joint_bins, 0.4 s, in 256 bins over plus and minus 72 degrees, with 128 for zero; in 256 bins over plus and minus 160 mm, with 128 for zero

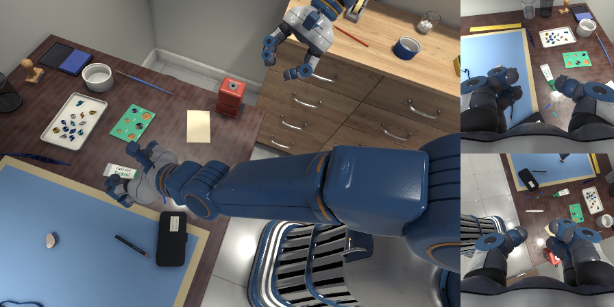R joints 7 21 -4 107 31 40 -19, 508 -168 376, 31 56 -77, 93 -33 13, 27, tips 0 -25 115, 15 25 117, -15 25 117. L joints -14 60 -21 84 162 15 -75, 722 120 246, 79 -14 -59, -14 -99 4, 45, tips 0 34 108, 15 -33 110, -15 -33 110. Torso joints 261. Camera 527 304 783, 3 -49 -87, -94 -31 14

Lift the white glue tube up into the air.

112 147 123 90 102 160 146 59 128 126 129 128 129 129 128 129 129 105 152 104 90 127 80 174 99 128 128 128 128 128 128 128 128 128 128
